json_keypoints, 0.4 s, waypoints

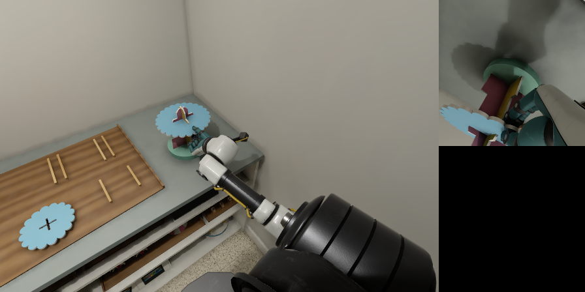R 537 -417 158, 97 -20 12, 13 2 -99, 0, tips 16 39 124, 24 53 126, 7 55 125, -10 43 56, -22 41 51. Base. Head -45 45. Camera 49 -62 678, 50 -50 -71, -71 -71 0
{"arm": {"points": [420.0, -393.8, 143.2, 535.5, -417.5, 167.6, 538.1, -417.0, 147.6], "thumb": [15.9, 38.8, 124.4], "index": [24.3, 53.4, 126.0], "middle": [6.9, 54.6, 125.3], "ring": [-9.8, 43.0, 55.8], "little": [-22.0, 41.3, 50.8]}, "base": [0.0, 0.0, 0.000], "head": [-0.784, 0.785]}

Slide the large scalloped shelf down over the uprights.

{"arm": {"points": [419.4, -394.2, 133.6, 534.9, -417.9, 158.0, 537.5, -417.4, 138.1], "thumb": [19.3, 56.9, 117.3], "index": [21.9, 45.2, 122.7], "middle": [6.2, 48.3, 122.6], "ring": [-9.9, 43.2, 55.7], "little": [-21.7, 41.4, 50.7]}, "base": [0.0, 0.1, 0.000], "head": [-0.782, 0.786]}
